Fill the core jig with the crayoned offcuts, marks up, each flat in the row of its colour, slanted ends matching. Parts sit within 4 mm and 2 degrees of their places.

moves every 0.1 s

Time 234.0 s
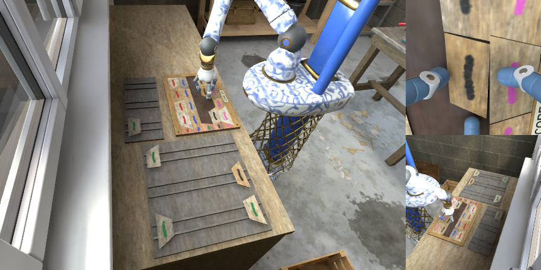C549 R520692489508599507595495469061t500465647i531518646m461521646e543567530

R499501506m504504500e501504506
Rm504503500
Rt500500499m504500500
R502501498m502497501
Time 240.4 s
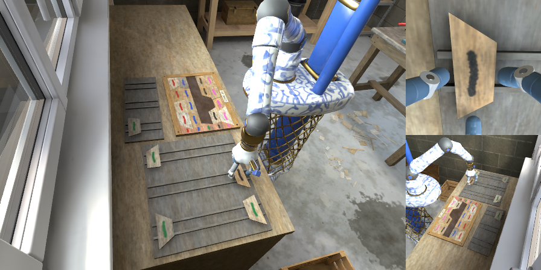C549 R550691374500600500403500525060t500464647i531518646m463521647e555570432

R500507500
R500505500
R500502500
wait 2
Rt500504500i497498500
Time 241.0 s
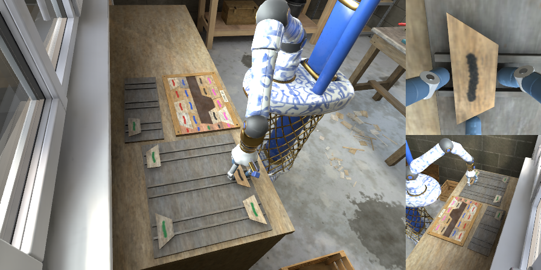C549 R550692374500600500403500525060t500464647i531518646m463521647e555571431

hold
hold
hold
Ri498499500
Rt500501499i497499501
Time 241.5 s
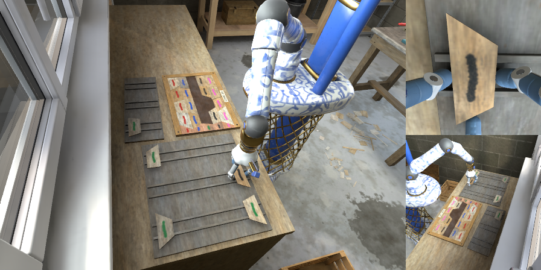C549 R550692374500600500403500525056t500468647i529516646m463521647e555571431

Ri496498501
Rt500501498
hold
Rt500501499i498497498
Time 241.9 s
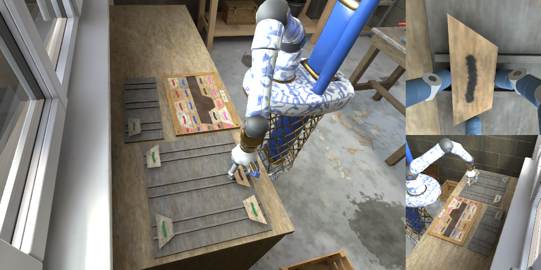C549 R550692374500600500403500525055t500468646i527516648m463521647e555571431

Rt500502501i499497497
Rt500502502i502498497
hold
R500497500
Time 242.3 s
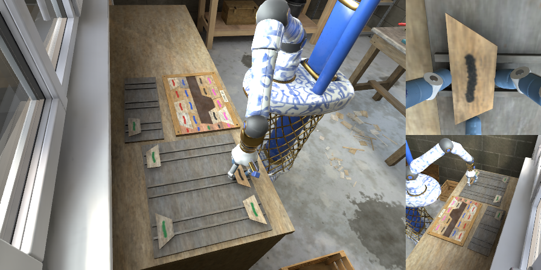C549 R550692374500600500403500525056t500468647i528515645m463521647e555571431

R500493500
R500488500
R500485501
R500490501
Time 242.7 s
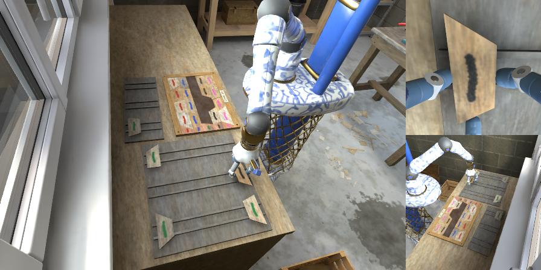C549 R550688374500600500403500525056t500468648i529515645m463521647e555569432

hold
hold
R498496504500496499500
R497492510500490499500
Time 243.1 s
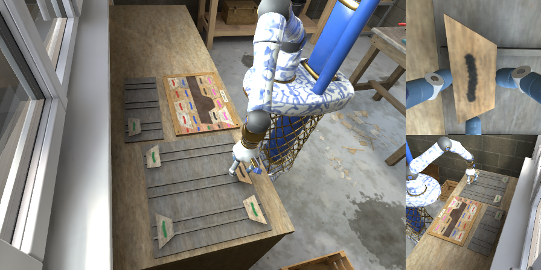C549 R549687374501600500403501523056t500468648i529515645m463521647e555568433

R494490519499482500500
R492491527499475500500
R490494534499469499500
R487497538499464499500e478490532
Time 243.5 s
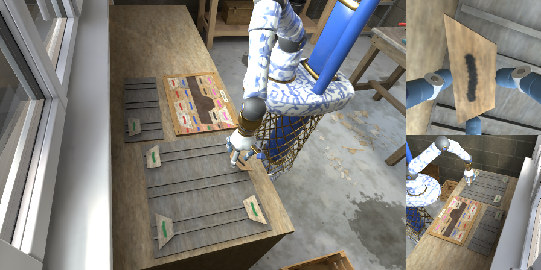C549 R547683385501600499401501490056t500468648i529515645m463521647e551562443

R487499540498462500500e478492535
R487500541498461500500
R488500541498461500500
R487500541498461500500
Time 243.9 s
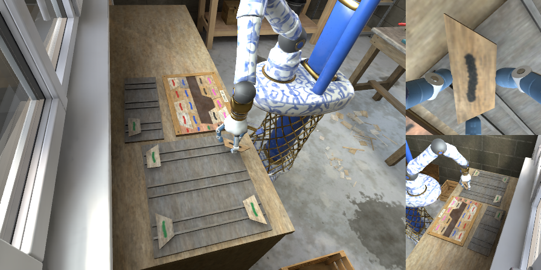C549 R542683402503600496421500439056t500468648i529515645m463521647e544559458

R487500541498461501500
R487500540498461501500
R487500540498461501500e484501543
R487500541497461501500
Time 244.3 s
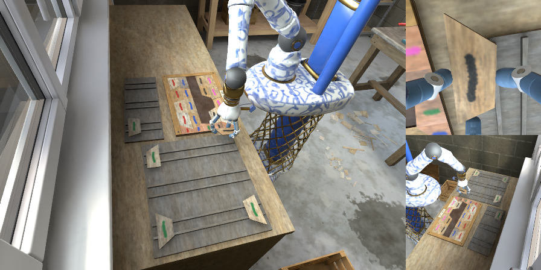C549 R538683418504600494466496406056t500468648i529515645m463521647e539558474

R487500542497461501500
R488500541497461502500
R488500540497461502500
R487500541497462502500
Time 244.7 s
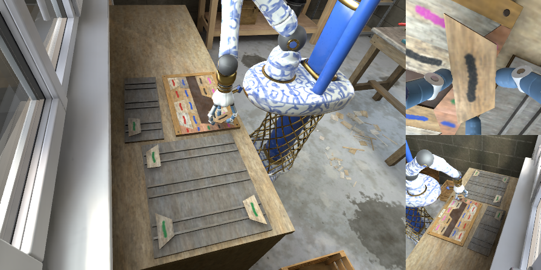C549 R534683436506599491521490403056t500468648i529515645m463521647e536559494

R487500541497462503500e499510551
R487501541496461503500e502512552
R487502541496461503500e505513551
R487504541496462503500e508515548
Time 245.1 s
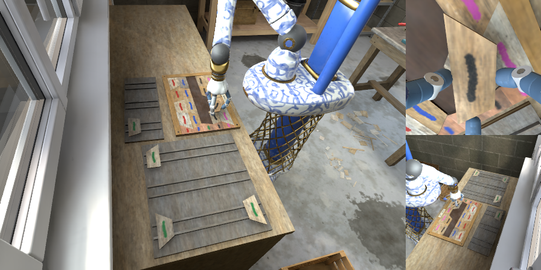C549 R529683453507599489569487429056t500468648i529515645m463521647e538563516

R489506536497465503500e508516542
R491508530497470503500
R493507522498478502500
R495506515499486502500
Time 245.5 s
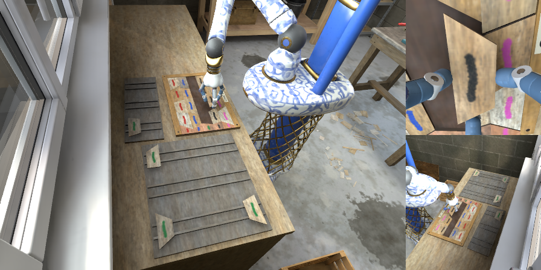C549 R526686466509599487593487465056t500468648i529515645m463521647e542570530

R498503507500493501500
hold
R500500500
hold
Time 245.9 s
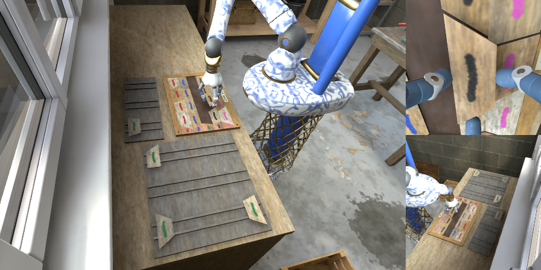C549 R525687467509599487595488471056t500468648i529515645m463521647e542571532

hold
hold
R497502499
R494505497
R494507497
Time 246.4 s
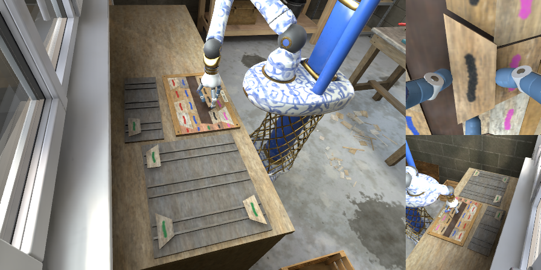C549 R523688467509599487595488471056t500468648i529515645m463521647e541572531

R496506498
R498505500500500501500
R499504500
hold
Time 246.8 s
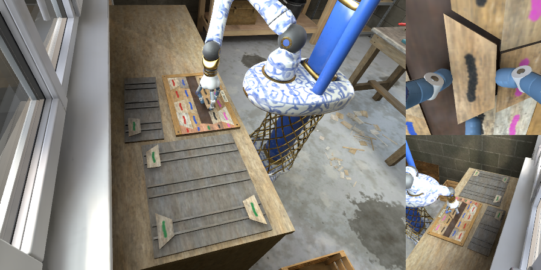C549 R523690467508599488595488471056t500468648i529515645m463521647e539573530

hold
hold
Rt500494500i503502500m498501500
Rt500490500i504502500
Ri504502500
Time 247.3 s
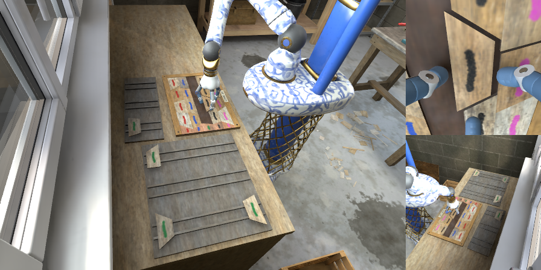C549 R523690467508599488595489471064t500461648i532517645m462522647e539573530

Rt500499499i501501501
Rt500504499i499500501
Ri498500501
Rt500503500
hold
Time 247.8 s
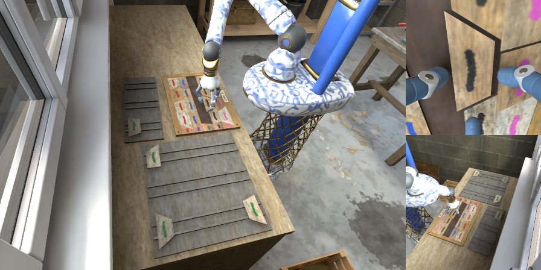C549 R523690467508599488595489471062t500464647i531518646m461522647e539573530

hold
hold
R501501501498500497500
R502501502497500494500
R505501502
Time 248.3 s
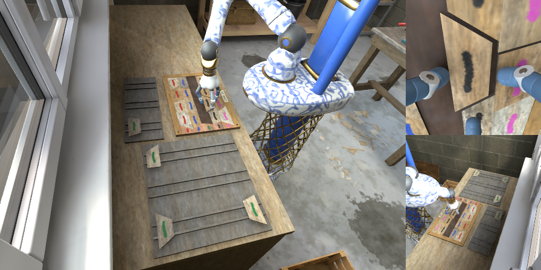C549 R523691467513598485594483471061t500464647i531517646m461522647e540575533

R507500502
R507501501t500500499
R505501501
hold
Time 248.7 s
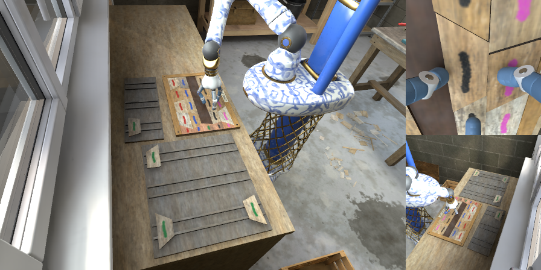C549 R526691467513598485594483471062t500464646i531517646m461522647e540575533

hold
R499499500
R497499499t500501501
R497499499
hold
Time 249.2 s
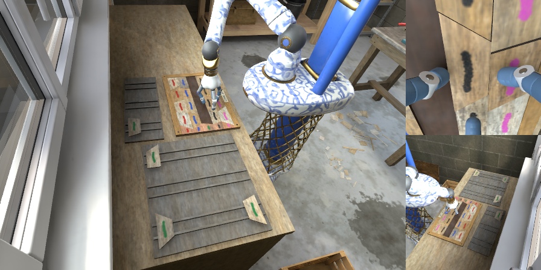C549 R525691467513598485594483471061t500465647i531517646m461522647e540575533

hold
hold
R500500501499500499500
R501500501
R502501501499500499500
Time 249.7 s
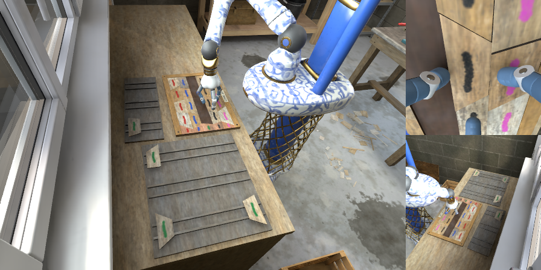C549 R525690467514598484594482471061t500465647i531517646m461522647e541576534

R504501501t500499499
hold
R501501500
R498500499
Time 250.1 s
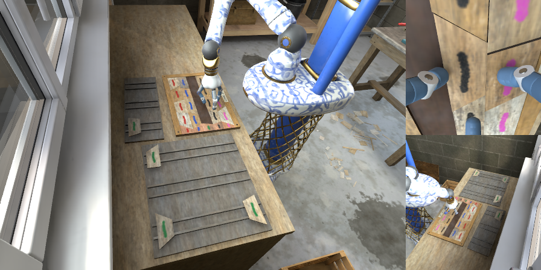C549 R526691467514598483594482471062t500464646i531517646m461522647e541576534

R496500499t500500501
R496500499t500501501
Rt500500501
Rt500499501
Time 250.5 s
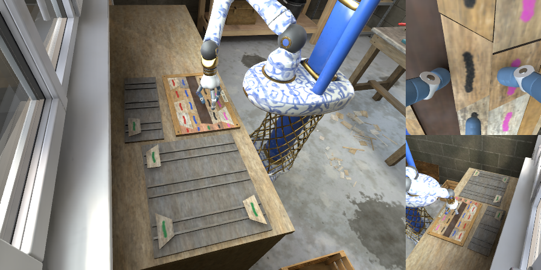C549 R525691467514598483594481471061t500465647i531517646m461522647e540576534

Rt500498501
Rt500497501
R500500500t500496500
R500499500t500495500
R500495500
R500491500501500501500t500499499
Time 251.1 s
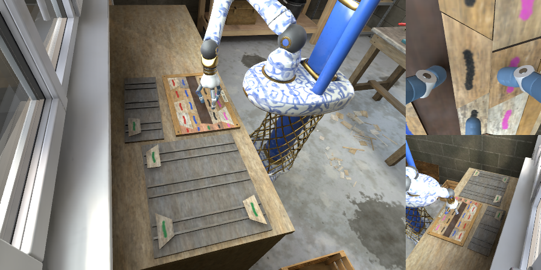C549 R525689467514598483594482471064t500461647i531517646m461522647e541576534

R501491499506500506500t500502500
R502492498512500510500t500503500e498471467
R502492497512499510500
R501492499509500508500
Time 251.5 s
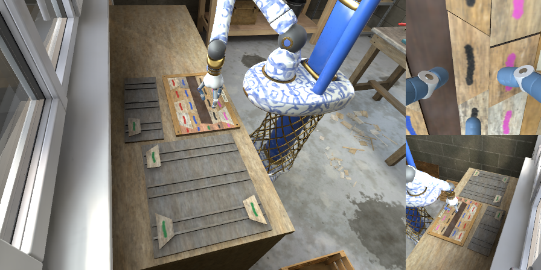C549 R525686467503600498595497470062t500464647i531518646m461522647e540566524

R500495500t500501500
hold
hold
hold
B500501500
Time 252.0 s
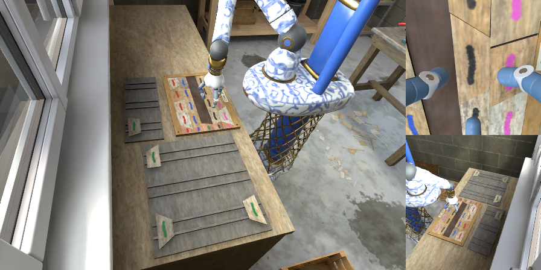C549 R525685467501600500595500470061t500464647i531518646m461522647e541564521

B500508500
B500520500
B500531500
B500536500
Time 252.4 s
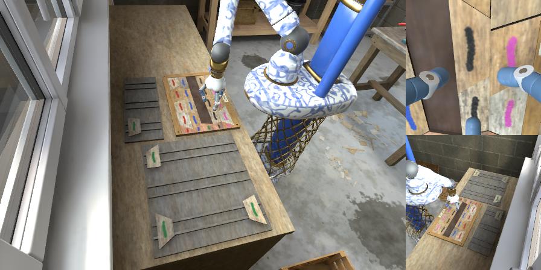C549 R526685460501600500595499470061t500464647i531518646m461522647e542564514

B500534500
B500525500
B501512500
B507507500
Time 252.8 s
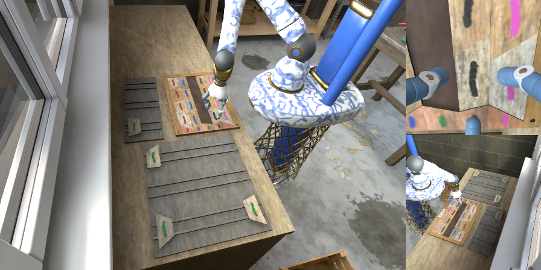C549 R529685450501600501595500470061t500464647i531518646m461522647e545564504

B516512500
B523519500
B523519501
B515511501
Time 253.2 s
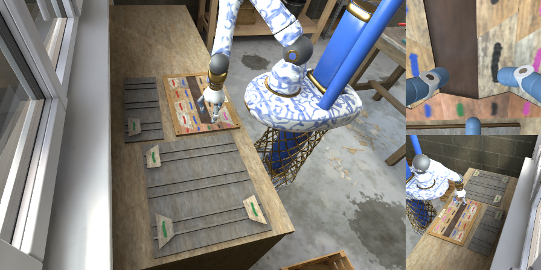C549 R523685442501600500595500470061t500464647i531518646m461522647e539564496

hold
hold
hold
hold
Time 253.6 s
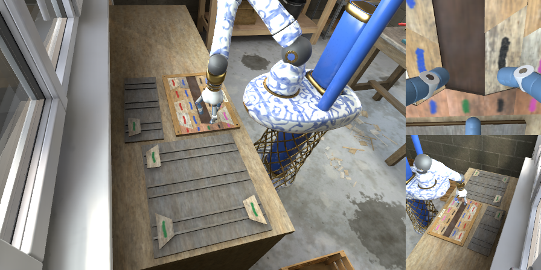C549 R522685441501600500595499470061t500464647i531518646m461522647e538564495

hold
hold
R494496498
R486493496
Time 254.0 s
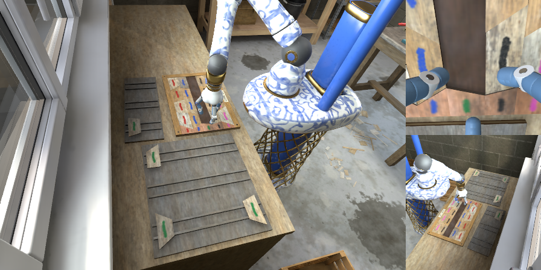C549 R521685441501600500595500470061t500464647i531518646m461522647e538564495

R475493493
R465496490
R455498486
R449500484e480523492
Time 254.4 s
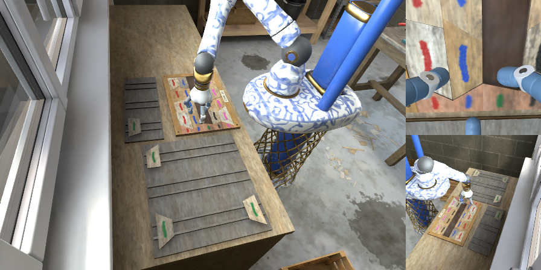C549 R507683437501600500595499470061t500464647i531518646m461522647e534568493

R446500484e479526489
R446500484e480526486
R446499483e481525482
R445499483e482525478
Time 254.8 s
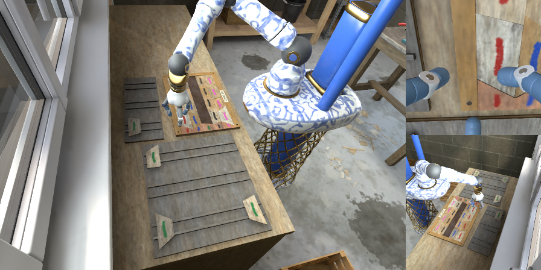C549 R485683431502600500595498470061t500464647i531518646m461522647e525579488

R445500484e482527474
R446501484e483529471
R445502483501499502500e484532466
R446504483
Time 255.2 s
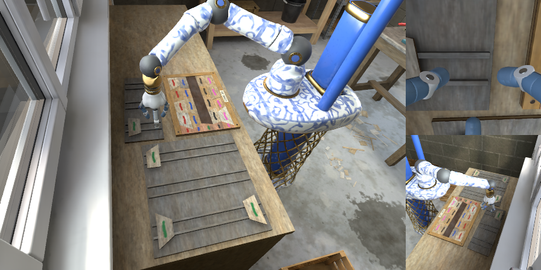C549 R462683426502600500596498471061t500464647i531518646m461522647e517592477

R451507485500500502500
R458508487
R470507491
R480506494
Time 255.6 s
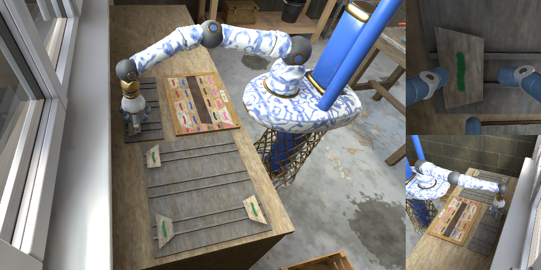C549 R445686421502600500596498471061t500464647i531518646m461522647e513606460

R489503497
R496501499
hold
hold
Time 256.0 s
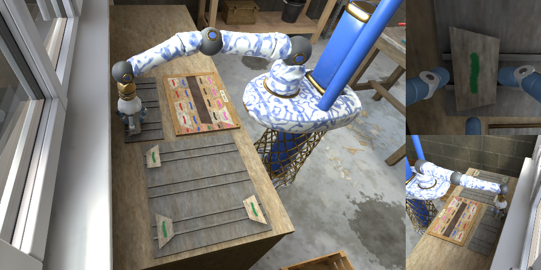C549 R442687420501600500596499471061t500464647i531518646m461522647e513608456

hold
Rt500496500i505503501
hold
hold
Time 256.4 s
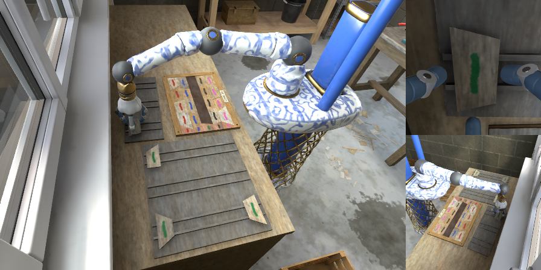C549 R442687420500600500596500471067t500461647i535520647m461522647e513608456

Ri501501500
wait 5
R501502497
R502505495
R502507494
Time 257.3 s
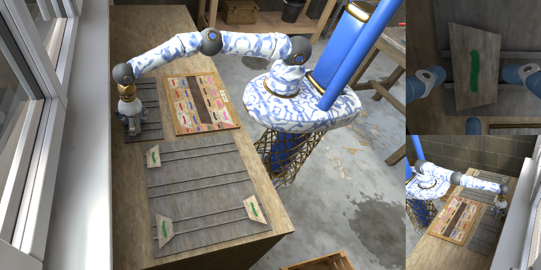C549 R443688419500600500596500471067t500460647i535520647m461522647e513609455

R502507496
R501508498
R501508499
R500506500
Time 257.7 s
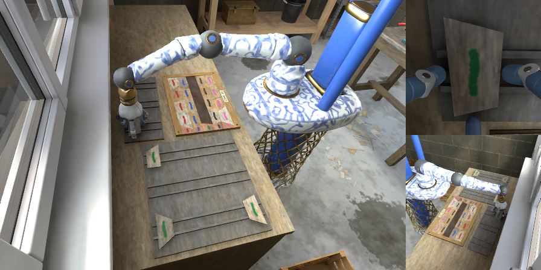C549 R443692418500600500596500471067t500460647i535520647m461522647e513611454

R500504500
hold
hold
R500500500
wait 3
Rt500504500i497499500
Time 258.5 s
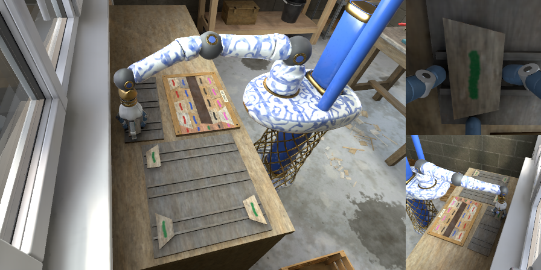C549 R443692418500600500596500471067t500461647i535520647m461522647e513611454

hold
hold
hold
Ri499499499
Ri498498499
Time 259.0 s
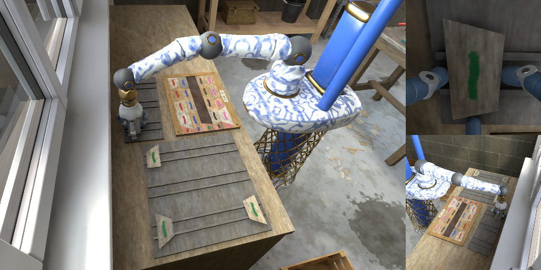C549 R443692418500600500596500471063t500464647i533520647m461522647e513611454

Ri498497499
hold
Rt500502499i498497500
hold
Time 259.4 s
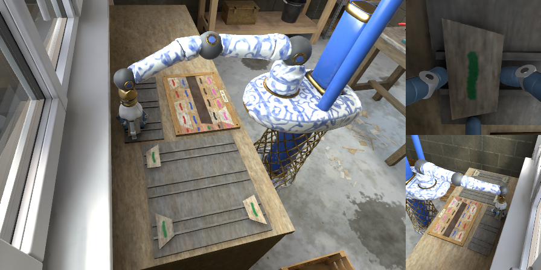C549 R443692418500600500596500471063t500464647i532518646m461522647e513611454

Ri499498500
Rt500503499i499498500
R500499500t500503500
R500496500
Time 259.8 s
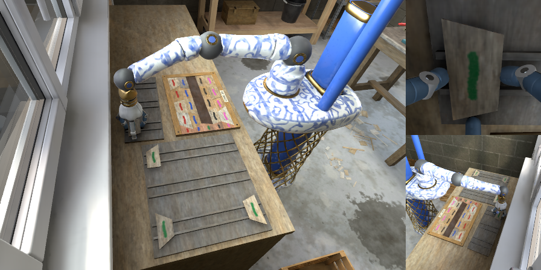C549 R443692418500600500596500471062t500465646i533519647m461522647e513611454

R500492500
R500488500
R500486500
R500490500
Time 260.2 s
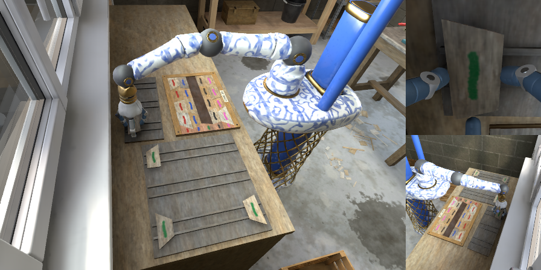C549 R443688418500600500596500471062t500465647i533519647m461522647e513609455

hold
hold
hold
B497502500
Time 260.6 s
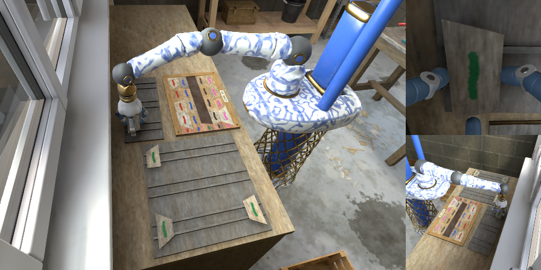C549 R443687418500600500596500471062t500465647i533519647m461522647e513608455

B491508500
B482515500
B478519500
B479517500
